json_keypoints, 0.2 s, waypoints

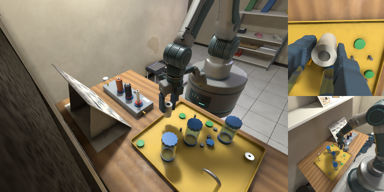R 474 32 111, 0 0 -100, -97 26 0, 37. Base. Camera 857 328 569, -47 -61 -64, -77 63 -4
{"arm": {"points": [474.0, 32.1, 231.4, 501.7, 24.7, 111.5, 447.1, 39.2, 111.3]}, "base": [0.0, 0.0, 0.000]}

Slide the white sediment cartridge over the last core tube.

{"arm": {"points": [483.1, -3.6, 273.4, 492.9, -6.7, 153.4, 473.6, -1.6, 153.4]}}
